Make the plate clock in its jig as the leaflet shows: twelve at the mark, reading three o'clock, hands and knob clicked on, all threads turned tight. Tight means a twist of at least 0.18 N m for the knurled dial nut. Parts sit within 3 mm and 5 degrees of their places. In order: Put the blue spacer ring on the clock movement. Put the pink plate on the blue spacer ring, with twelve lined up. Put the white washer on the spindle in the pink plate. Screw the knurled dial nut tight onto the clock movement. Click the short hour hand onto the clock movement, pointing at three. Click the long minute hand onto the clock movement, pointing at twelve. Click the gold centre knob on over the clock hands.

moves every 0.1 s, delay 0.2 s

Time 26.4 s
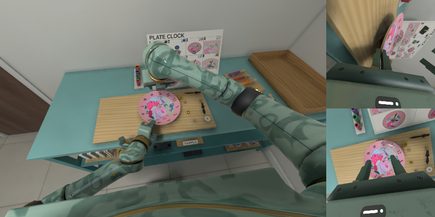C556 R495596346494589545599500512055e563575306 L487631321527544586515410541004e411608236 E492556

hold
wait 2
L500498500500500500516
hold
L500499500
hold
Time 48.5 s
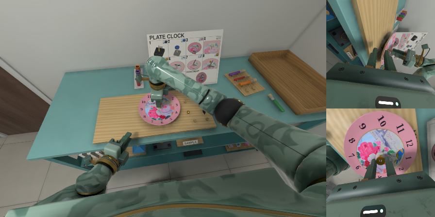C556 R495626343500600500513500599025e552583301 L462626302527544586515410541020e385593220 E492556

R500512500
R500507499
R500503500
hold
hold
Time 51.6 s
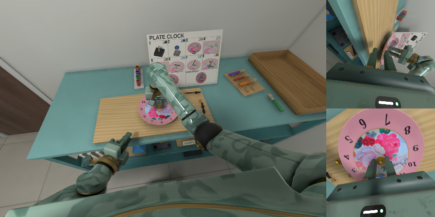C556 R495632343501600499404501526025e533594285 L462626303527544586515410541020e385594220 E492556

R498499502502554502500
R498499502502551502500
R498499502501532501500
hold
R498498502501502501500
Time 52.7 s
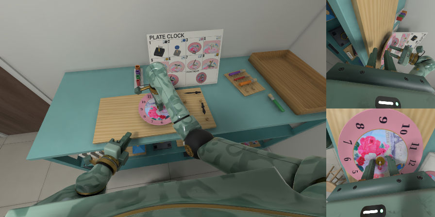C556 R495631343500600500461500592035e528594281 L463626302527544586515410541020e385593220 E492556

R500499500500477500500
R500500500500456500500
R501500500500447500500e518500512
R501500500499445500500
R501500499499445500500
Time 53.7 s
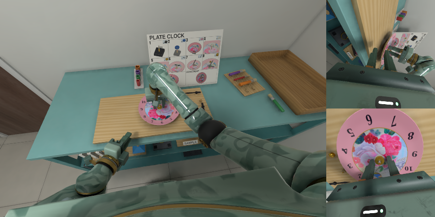C556 R495632343500600500403500477035e540593289 L463626302527544586515410541020e385593220 E492556

R501499500499445500500
R501499499499445501500
R500500500500445501500
R500500500500446500500
R500499500499446500500
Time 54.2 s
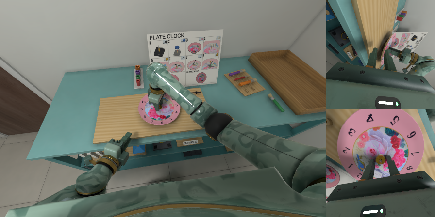C556 R495631343500600500482500402035e546590294 L462626302527544586515410541020e385593220 E492556

R500500500499445500500
R501500499500445500500
R500499499500445500500
R500499500499445500500
R501500500499445500500
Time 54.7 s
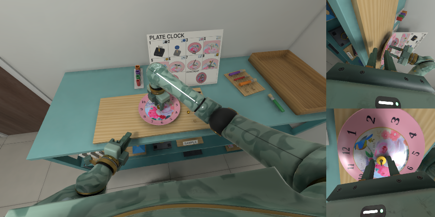C556 R495631343500600500576500435035e549587297 L462626302527544586515410541020e385593220 E492556

R500500500500446501500
R500500499500449501500
R500499500500468500500
hold
R500500500500499500500
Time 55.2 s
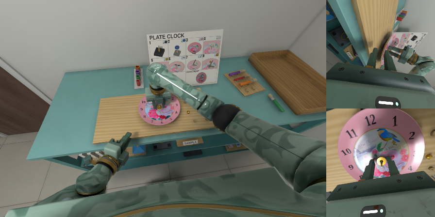C556 R495631343500600500597500526035e551585299 L462626302527544586515410541020e385593220 E492556

hold
hold
R501499500
R502499500500500500481
hold
R500499500
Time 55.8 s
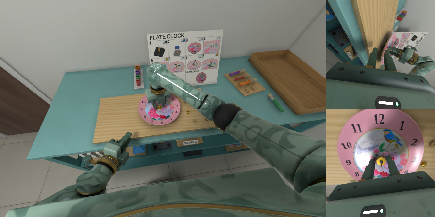C556 R495631344500600500595500530030e552585299 L463626302527544586515410541020e385593220 E492556

R500499500
R500499500500504500500
R500499500500521500500e497503497
R500499500500540500500
R500499500501549500500
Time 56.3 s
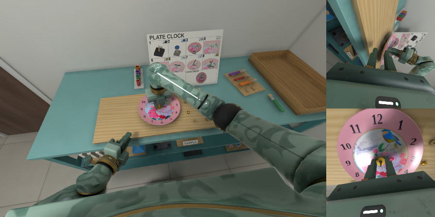C556 R495631344500600500597500523024e551585299 L462626302527544586515410541020e385593220 E492556

R500499500501550500500
R499499500501550500500
R499499500500551500500
R499499500500551500500e494504495
R499499500501550500500
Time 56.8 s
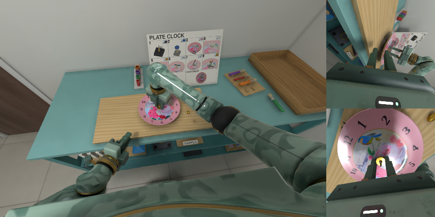C556 R495631344500600500571500429024e550587297 L462626302527544586515410541020e385593220 E492556

R499499500501551500500
R498499501501551501500
R498498501501550501500
R498498501501550500500
R498498502502551500500
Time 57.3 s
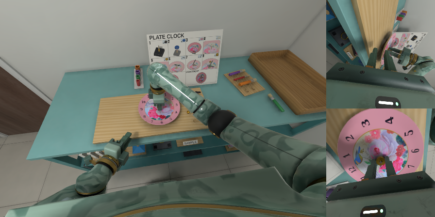C556 R495632343500600499483499402024e547589295 L462626302527544586515410541020e385594220 E492556

R498498502502551500500e492506492
R498498502502550501500
R499499502502550501500
R499499502502551500500
R499499502501551500500
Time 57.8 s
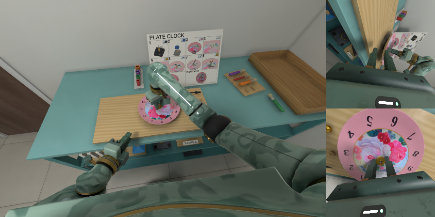C556 R495631343500600499409500458024e542592291 L462625302527544586515410541020e385593220 E492556

R499499502501551501500
R499499501502551501500
R499499501502550500500
R499499501501550501500
R499499501501551501500
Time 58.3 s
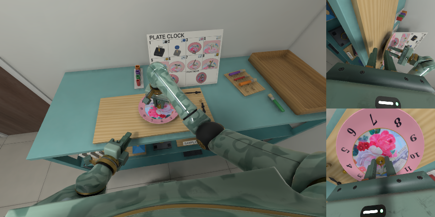C556 R495631343501600500414501551024e535594286 L462625302527544586515410541020e385593220 E492556

R499498501501547501500e487500492
R499498501501529501500
hold
hold
hold
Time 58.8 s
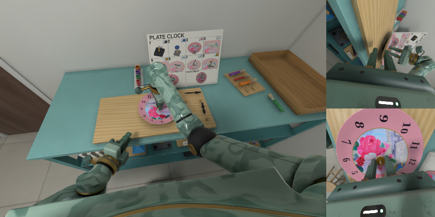C556 R495632343500600499462501592024e530594282 L462626302527544586515410541020e385593220 E492556

R499498501501500500511
hold
hold
hold
R501500500500487501500
R501500500500465500500
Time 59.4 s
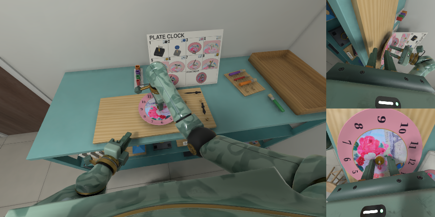C556 R495631344500600500462500593035e530594282 L463626302527544586515410541020e385593220 E492556

R500500500500450500500
R500500500499446500500e518497513
R500500499499445500500
R501500499499445500500
R500500499499446500500
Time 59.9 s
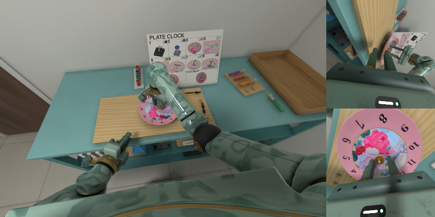C556 R495631344500600500408500540035e538593287 L463626302527544586515410541020e385593220 E492556

R500499500499446500500
R501500500499445500500
R500500500500445500500
R500500499500445500500
R500499500499445500500
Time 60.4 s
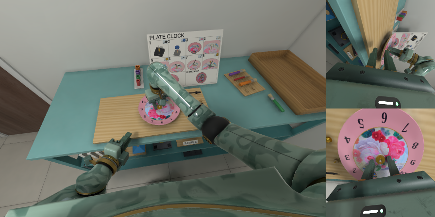C556 R495631344500600500419500441035e544591292 L462626302527544586515410541020e385593220 E492556

R500499500499446500500
R501500500499445500500
R501500500499445500500
R500500499499446500500
R500499499500446501500
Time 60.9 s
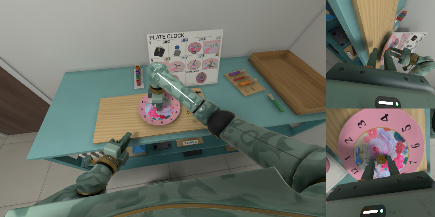C556 R495631344500600500511500401035e548588296 L463626302527544586515410541020e385593220 E492556

R500499500500445501500
R500500500500445500500
R500500500499445500500
R500499500499445500500
R500500499500445500500
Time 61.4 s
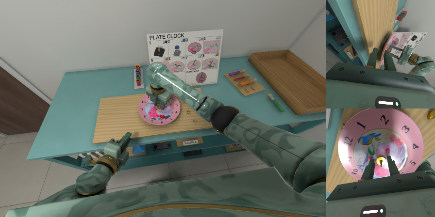C556 R495631344500600500591500460035e550586298 L462626302527544586515410541020e385593220 E492556

R501500499500458500500
R501499500500480500500
hold
hold
R500500500
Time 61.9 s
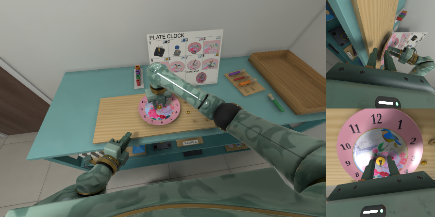C556 R495631344500600500596500529035e552585299 L462626302527544586515410541020e385593220 E492556

R501501500500500500481
Re498503497
hold
hold
R500499499500504500500
R500499499500524500500
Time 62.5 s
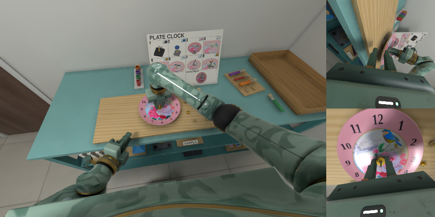C556 R495632344500600500596500529025e551586298 L463626302527544586515410541020e385593220 E492556

R500499500500544500500
R500499500501553500500
R500499500501555500500
R499499500501555500500
R499499500501554500500e495505495
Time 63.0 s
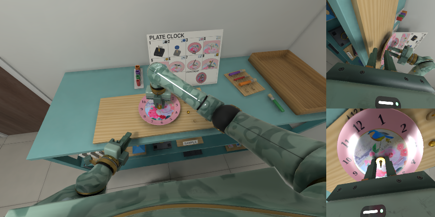C556 R495632344500600500593500463025e550587298 L462626302527544586515410541020e385593220 E492556

R499499500501555500500
R499499500501555501500
R499499501501555501500
R499499501501555500500
R499499501501555500500
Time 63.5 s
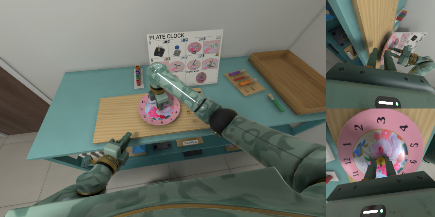C556 R495632343500600500515500401025e548589295 L462626302527544586515410541020e385593220 E492556

R499499502502555500500e492505492
R499499502502555500500
R499499502502555500500
R499499502501555500500
R499499502502555501500
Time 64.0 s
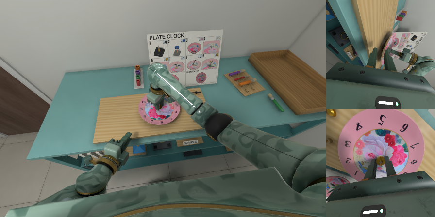C556 R495632343501600499422500437024e544592292 L462626303527544586515410541020e385594220 E492556

R499499502502555500500
R499499502501555500500
R500499502501555501500
R500499502502555501500
R500498502502555500500
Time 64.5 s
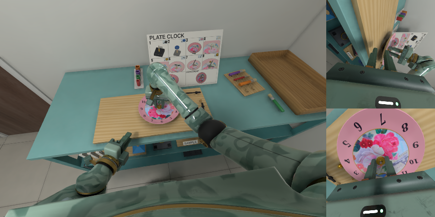C556 R495632343501600499407501536024e536594287 L462626302527544586515410541020e385594220 E492556

R500498502502551500500e486501491
R500498502501532500500
R500498502501511501500
hold
hold
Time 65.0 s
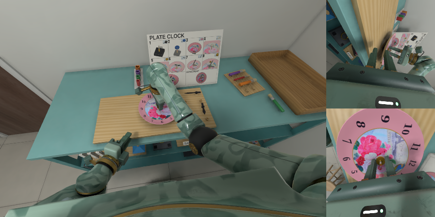C556 R495632343500600499462501592024e530594283 L463626302527544586515410541020e385594220 E492556

R500498502501500500511
hold
hold
hold
R500500499501487500500
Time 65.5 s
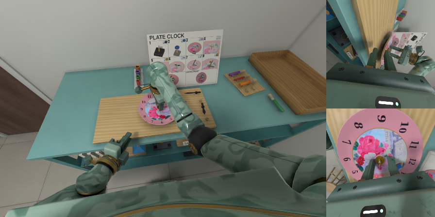C556 R495632344500600499462501593035e530594283 L463626302527544586515410541020e385593220 E492556

R500500500500466500500
R501500500499451500500e516499511
R501500500499447500500
R501500499500447500500
R500500499500446500500
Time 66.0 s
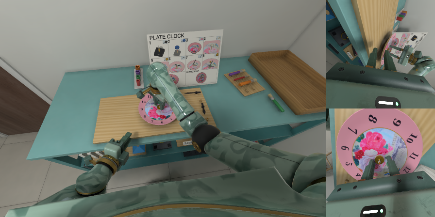C556 R495632344500600500420500560035e536594287 L463626302527544586515410541020e385593220 E492556

R500500500499446500500
R501500500499447500500
R501500499499447500500
R500499500499447500500
R500499500499447500500
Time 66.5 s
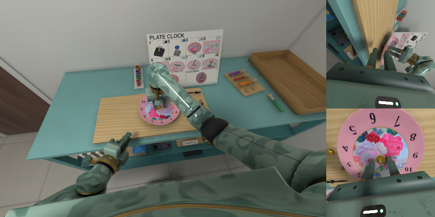C556 R495632344500600500407500463035e543592291 L462626302527544586515410541020e385593220 E492556

R500500500500447500500
R500500499500446500500
R500500499499447500500
R500499500499446500500
R501499500499446500500
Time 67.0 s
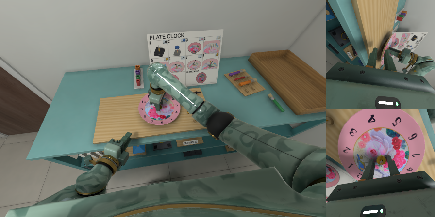C556 R495631344500600500483500401035e547589295 L462626302527544586515410541020e385593220 E492556

R501500500500447500500
R500500500500447501500
R500499499499447500500
R500499499499447500500
R500500500499447500500
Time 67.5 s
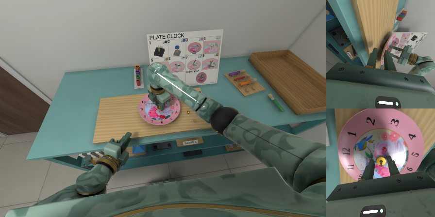C556 R495631344500600500576500434035e550587298 L463626302527544586515410541020e385593220 E492556

R500500500500446500500
R500499500500459501500
R500499500500480500500
R501500500500495500500
hold
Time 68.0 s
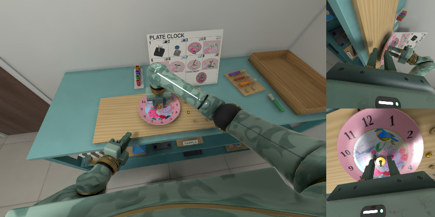C556 R495631344500600500599500516035e552585299 L463626302527544586515410541020e385593220 E492556

hold
hold
R499500499500500500481
hold
hold
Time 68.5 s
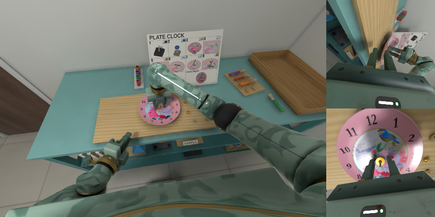C556 R495631344500600500599500517035e552585299 L463626302527544586515410541020e385593220 E492556

hold
R500500500500504500500
R500500500500523500500e497503497
R500500500500542500500
R500500499501551500500
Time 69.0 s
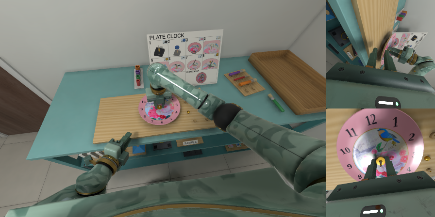C556 R495632344500600500600500502025e551586298 L462626302527544586515410541020e385593220 E492556

R500500500501553500500
R500500500500553500500
R499499500500552500500
R499499500501553500500e494505494
R499499500501553500500
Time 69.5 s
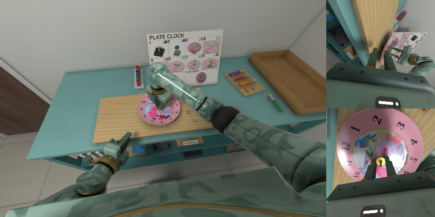C556 R495632344500600500557500418025e550587297 L462626302527544586515410541020e385593220 E492556

R499499500501553500500
R499499501501553500500
R499499501501553501500
R499499501502553501500
R499499501502552500500
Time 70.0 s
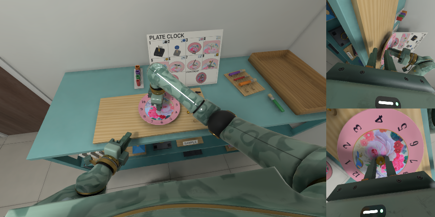C556 R495632343501600499470499405025e547589295 L462626302527544586515410541020e385594220 E492556

R499499502501552500500
R499499502501553500500e489505492
R499499502502553500500
R499499502502553500500
R499499502501553500500
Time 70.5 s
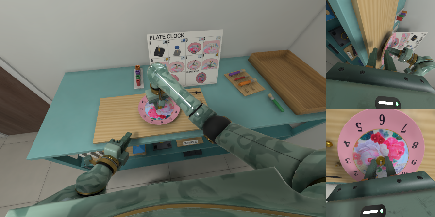C556 R495632343500600499401500484025e542592290 L463626302527544586515410541020e385594220 E492556

R500499502501553500500
R500499502502553500500
R500498502502553500500
R499498501501549501500
R498498500501531501500e493500495
